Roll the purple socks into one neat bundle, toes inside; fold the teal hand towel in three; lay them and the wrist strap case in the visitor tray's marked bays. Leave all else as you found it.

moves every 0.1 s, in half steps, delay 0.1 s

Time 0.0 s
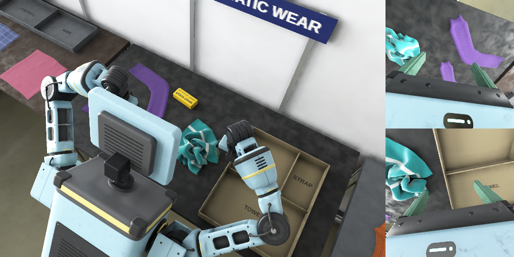C558 R539764375499600500586501450110e565736306 L439742410499600500414499551110e374723431

hold
R500494500e502504504 L498496499
R498482499e505508512 L498484499e500486497
R498468499501500498500e506504515 L498468499e500470494
R500456497e503492515 L500456497501500498500e498458490
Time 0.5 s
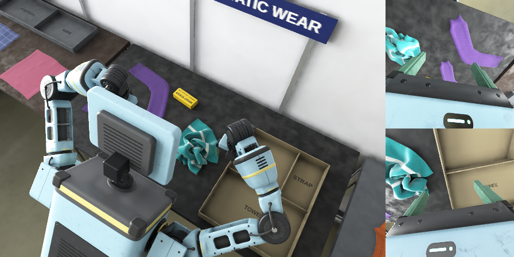C558 R539761375499600501586501450110e565737308 L438740410499600500414499551110e374722430

R501448498e497482516 L500448497e499454489
R500452500e497474510 L500452500e501458490
R499460502e496466502 L500460500e499460492
R500462500e494462498 L500462500e498460493
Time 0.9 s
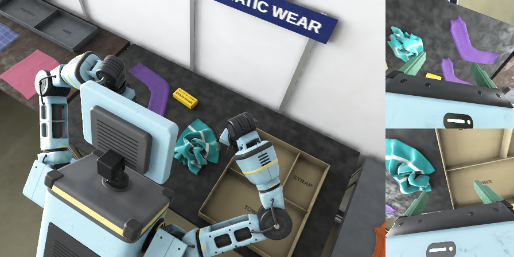C558 R539751375500600501586501450110e565734310 L438729410500600500414500551110e374713428

R500460500e494460498 L500460500e498460493
R500462500e494460498 L500462500e498460493
R502462501e494460498 L502460501e499458492
R502462501e494462498 L502462501e498460493
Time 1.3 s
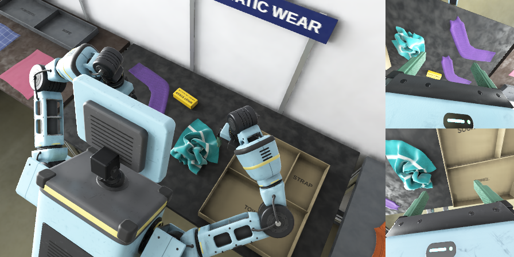C558 R539743375500600501587501450110e563725310 L438721410500600500414500551110e373704427

R500462500e496462499 L500464500e498462493
R500464500e496464499 L500464503e500462494
R502466501e496464499 L500466503e500462494
R502474501e497466497 L502474501499500502500e497466497
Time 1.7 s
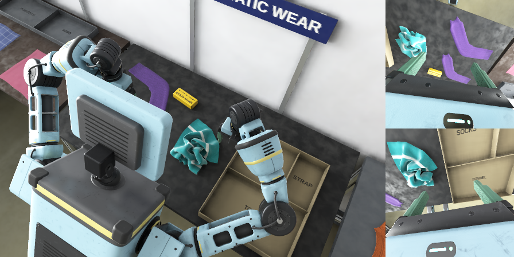C558 R539734375500600501586501450110e562717310 L438712410500600500414500551110e373695425

R502488501499500502500e500478497 L502486501e498478499
hold
hold
hold
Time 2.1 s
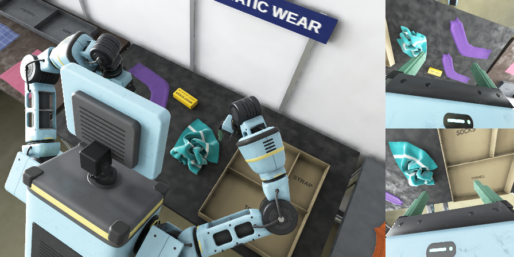C558 R540732375499600500587501450110e562712309 L439710410499600500414499551110e372691425

hold
hold
B501502500
B502505499
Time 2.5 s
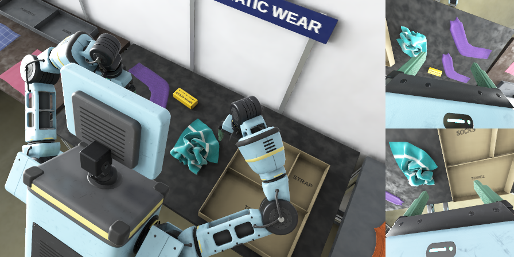C558 R539732375499600500586501450110e562712309 L439710410499600500414499551110e372691425

B504511498
B507517498
B509522498
B510526497
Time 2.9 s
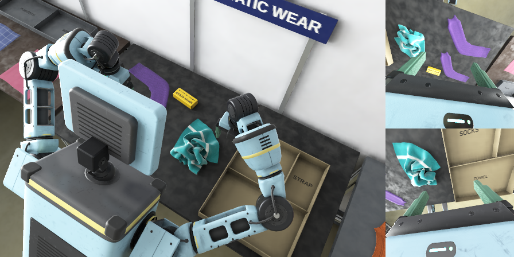C558 R536731379499600500586501449110e559712312 L436709415499600500414499551110e370691428

R499500502 B512530496
B513533495
B514535495
B515536496
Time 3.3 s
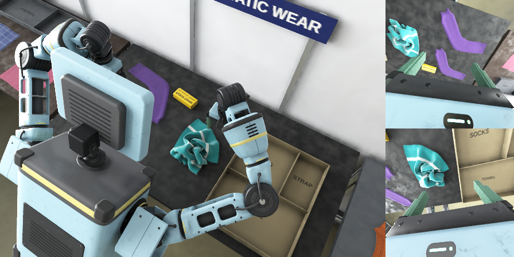C558 R529731387499600500586501448110e551712321 L429709424499600500415499552110e363691440

B515536496
B514535495
L500500500 B513534495
B513532496
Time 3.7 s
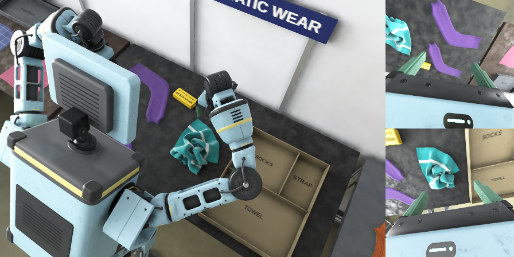C558 R519732401499600500585501447110e541712333 L420710439499600500415499553110e355691454

B512529497
B510525497
B508520497
B506515498
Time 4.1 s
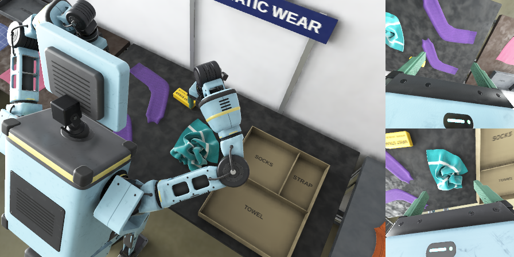C558 R513732410499600500584501446110e533712342 L413710449499600500416499554110e348691465

B504510499
B502505499
hold
hold
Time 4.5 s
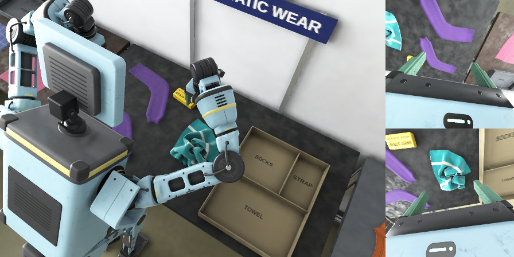C558 R510731413499600500584501446110e530712346 L411710453499600500416499555110e346691470

hold
hold
hold
hold
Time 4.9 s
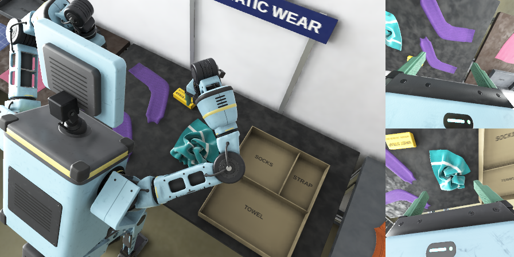C558 R510731413499600500584501446110e530712346 L411710452499600500416499555110e346691470

hold
R485512508500508500496e498494499 L503514515500500500497
R467526517502518501486e495484503 L507530532498502499488
R447540529502530501500e491478511 L510548553498504499500
R434552536504540501490e490484521 L513560568498504499493
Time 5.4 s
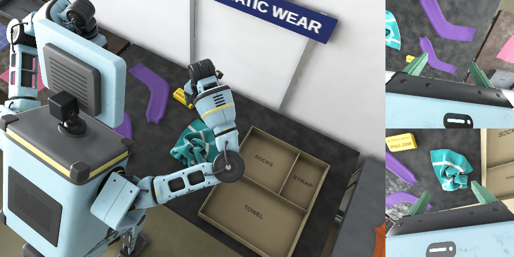C558 R507734414499600501580501441096e529710346 L412713456499600499417500555098e345693471

R428558539504544501500e490494534 L515566575500506497500
R425558539504544501491 L517568577500506497492e490540518
R425558539503544503500 L517568577500504497500e491532514
R425558539503544503490 L515568575500504497492
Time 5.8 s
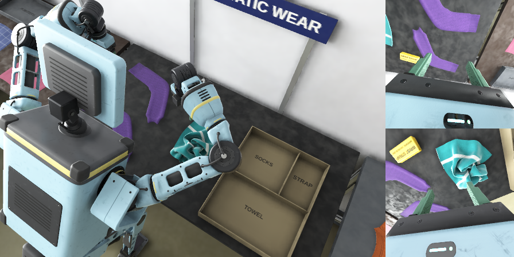C558 R492746422499600503558503419077e527708353 L415726471501600498419502559083e344702476

R425558539504544501500 L515568575500506497500
R425558539504544501491 L515568575498506499492
R425558539506546502500 L515566575500504497500
R428558539506546502490e469508562 L515566575500504497492
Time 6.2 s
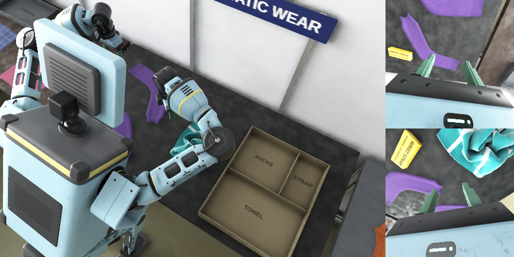C558 R475759430500600505528505404058e523710366 L418741487502600497421504562067e344710479

R428558539503544503500e460504566 L516568574500506497500
R429556537503542503496 L516568574500506497492
R443544531504534501500 L516568574500506497500
R462528520504522501500 L516566574498506496493
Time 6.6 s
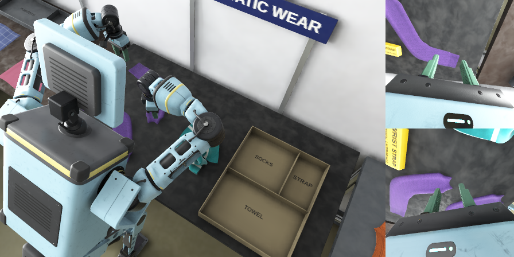C558 R462770437501600507499507400044e514711380 L421754502504600496424505564052e348718480

R482514509502512501500 L516566574
L516564571500504497496
L515552557500504497500
L511536540
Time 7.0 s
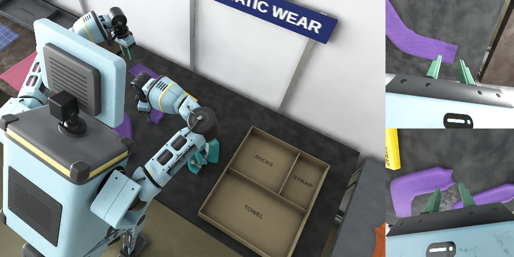C558 R455775441502600508484509402044e511713384 L424770520506600494426508567040e357725481

L506518521501502498500
hold
hold
hold
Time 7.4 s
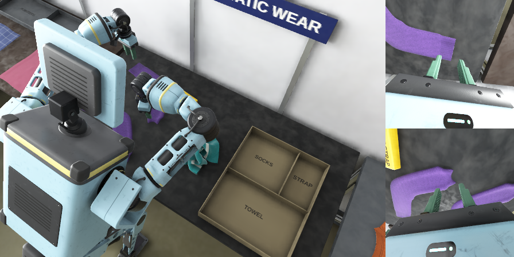C558 R455775441502600509484509402044e511713384 L425775525506600494428509569040e362728480

hold
hold
R500514503 L500514500
R503540505500498500500 L503540503
R505558507 L503560505
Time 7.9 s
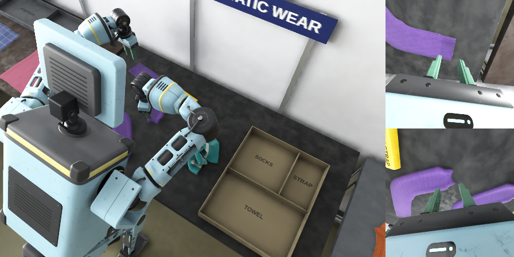C558 R455776441502600509484509402044e511713384 L425776525507600494428509569040e362728480

R505558507500498500500 L505560504
R503550505 L503552503
R503536503500498500500 L502544501
R503526503 L502538501
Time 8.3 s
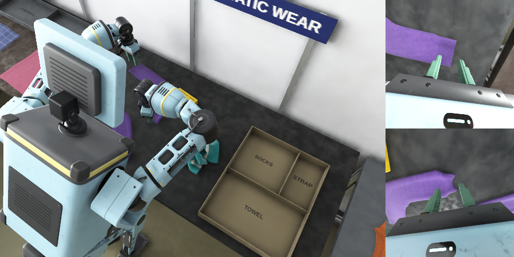C558 R456788442502600509486509401044e511720386 L426788526507600494428509568040e363734480

R502522504 L502528501499500502500
R500520503 L502516501
R500512500 L500508500
R500506500 L500506500
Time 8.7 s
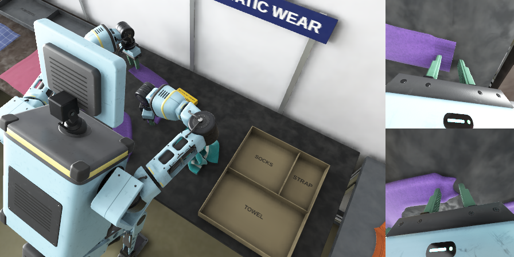C558 R456793443501600508487508401044e511723387 L426794526506600493428509568040e364737480

R500504500 L500506500
R500506500 L501506498
R500506500 L501506498
R500504503500500500489 L501506498500500500490
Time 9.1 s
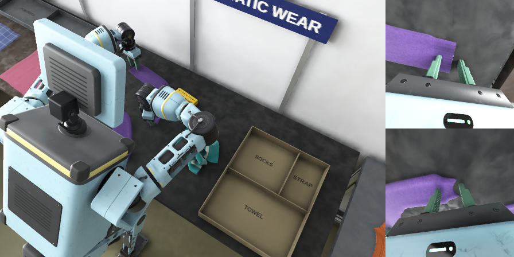C558 R456795443502600508487509401044e511724387 L426795526506600494428509568040e364738480

R502502504 L503506497
R502502507500500500479 L505506494500500500480
R500502506 L508506494
R500500506500500500490 L507504495498502499490
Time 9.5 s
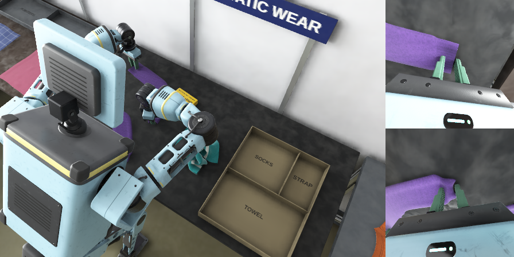C558 R456795444502600508487509401022e511724387 L426796526506600494427508568020e364738480

R502502507500500500490 L507504495
R502504507500500500494 L503504497500500500495
R499504507500500500494 L504506495500498500495
R499506504 L503506497
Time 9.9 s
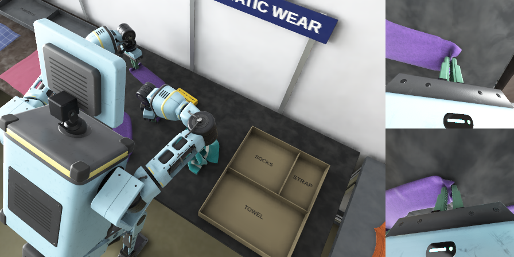C558 R456795445502600508487509401012e511725388 L428796525506600494428509569005e364738480

R500506503500500500495
hold
L502506501500500500490
hold
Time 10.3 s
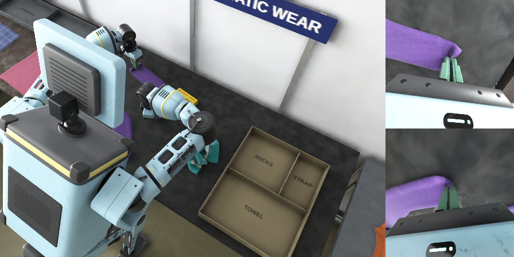C558 R456795446502600509487509401002e510725388 L428796524506600494428509568004e364738480

L500506500
hold
hold
hold
R502490501 L500490500
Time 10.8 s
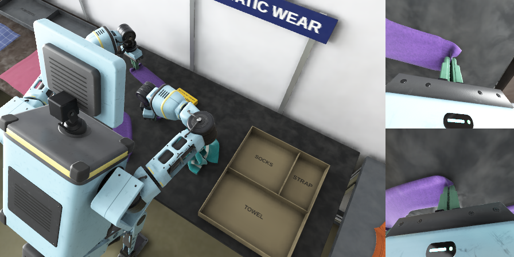C558 R456795446502600509487509401002e510725388 L428796524507600494428509568004e364738480

R502472501 L500470500
R503448500 L500446500
R504432498500498500500 L495428496499500502500
R513420497497492503500e506464484 L491418489499492504500
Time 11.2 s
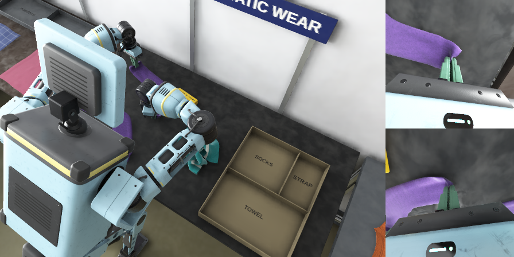C558 R457789446501600509486509401002e511722387 L428790524506600494428509568004e364735480

R523418498495486509500e513466475 L484416484496484507500
R530416499494482510500e516472472 L478418479495480509500
R531418497494480510500e511476478 L475418477494480510500
R531418497495480509500e507478482 L475418477494478510500
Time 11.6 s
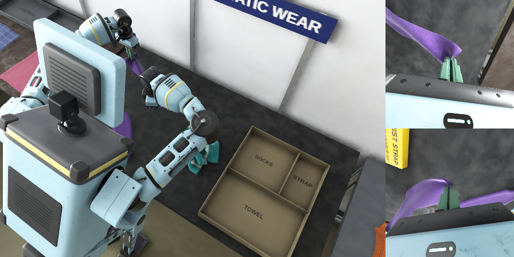C558 R461772446496600506495506400002e513715383 L425772521503600492421507561004e362726480

R531418497495480509500e505474481 L478418476494478510500
R527436496495484506500e501480490 L481436479495484509500
R520454498496488505500 L486454486498488506500
R510478501497494503500 L492478494
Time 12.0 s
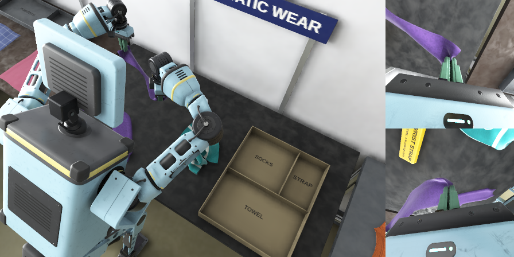C558 R467756445489599502508503400002e514710379 L421757517498599489413503549004e361718479

L498494499499498502500
R500500500
hold
R500500500
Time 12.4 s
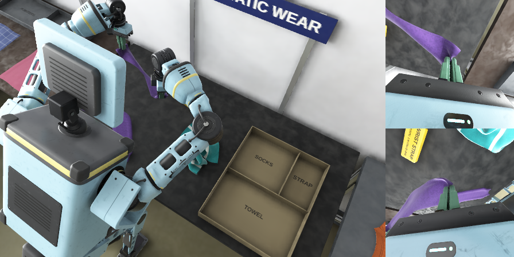C558 R468752445487599500512502401002e514710379 L419752515496599487411502546004e361716479

hold
hold
hold
B494499500
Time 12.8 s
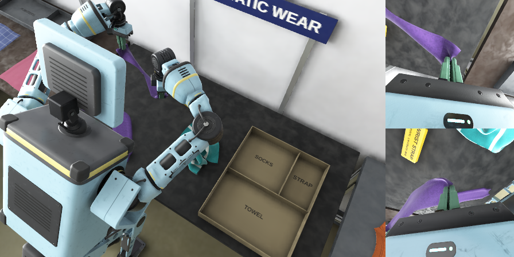C558 R468752445487599500511502401002e514710379 L419752515496599488411502546004e361716479

B481498500
B465497500
B453496500
B445494500
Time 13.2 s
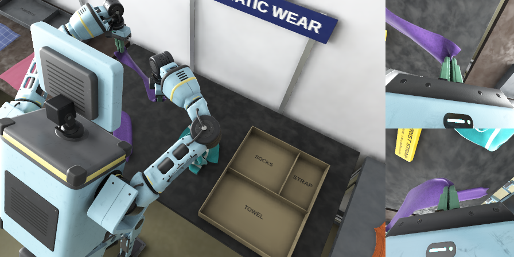C558 R465752439487599500511501401002e511710372 L416753509496599487411502546004e357716472

L498498499 B444494500
B447495500
B456496500
B468497501
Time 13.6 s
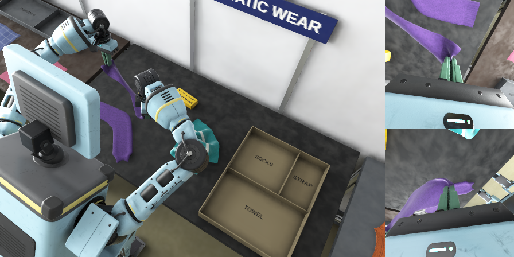C558 R454752417487599501511502401002e500710351 L405752487496599488411502546004e346716451

B484498501
hold
hold
hold
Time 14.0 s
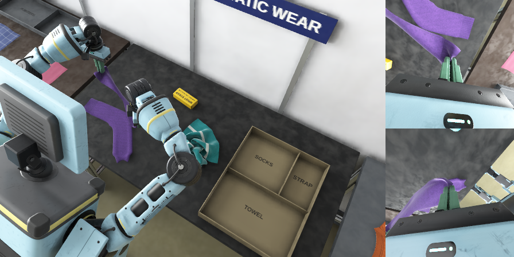C558 R449751409487599501512502401002e496710343 L400752479496599488411502546004e342716443

hold
hold
hold
hold
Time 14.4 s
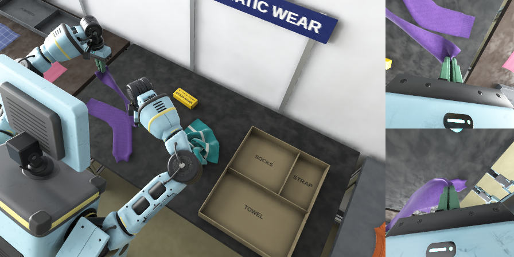C558 R450752410487599500512502401002e496710344 L401752480496599488411502546004e342716443

hold
hold
hold
hold
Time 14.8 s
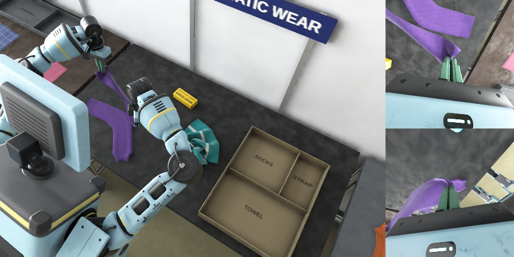C558 R450752410487599500512502401002e496710343 L401752480496599488411502546004e342716443

hold
hold
hold
hold
